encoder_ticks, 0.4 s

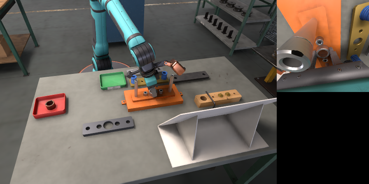R joints -32 9 99 16 68 -80, 617 412 55, -7 25 -97, -96 -29 0, 41. Camera 1274 381 668, -72 -5 -69, -8 100 1
1685,2148,3176,2225,2827,1137,41

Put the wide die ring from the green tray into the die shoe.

1685,2148,3179,2225,2824,1136,31
